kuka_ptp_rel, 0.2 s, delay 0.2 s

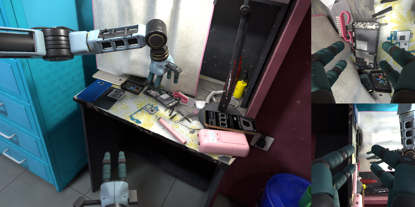R joints 13 32 -40 98 126 -43 -95, 432 24 47, 17 99 0, -1 0 100, 25, tips 19 -21 131, 19 21 131, -19 21 131, -19 -21 131. L joints 69 28 -49 58 43 -90 42, 671 297 95, 30 14 -94, -86 -38 -33, 59, tips 19 38 131, 19 -37 131, -19 -37 131, -19 37 131. Torso joints 551. Camera 371 -366 560, 30 73 -61, 95 -31 10

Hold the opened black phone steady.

L: PTP_REL {A1 0.49, A2 -0.89, A3 -0.01, A4 -2.91, A5 -0.13, A6 1.46, A7 -1.31}
